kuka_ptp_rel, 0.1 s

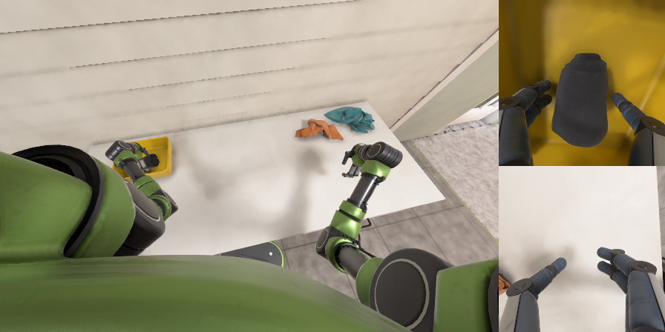R joints 19 12 107 17 -82 156, 561 -348 947, 0 0 -100, -99 -15 0, 45, tips 0 -32 145, 12 31 147, -12 31 147. L joints 57 21 73 22 -58 145, 426 687 824, 2 1 -100, 88 47 2, 88, tips 0 53 145, 12 -52 147, -12 -52 146. Torso joints 658. Base. Camera 97 16 1645, 47 11 -88, 22 -97 0

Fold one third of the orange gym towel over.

L: PTP_REL {A1 0.00, A2 -0.03, A3 0.54, A4 -0.12, A5 -0.47, A6 0.23}
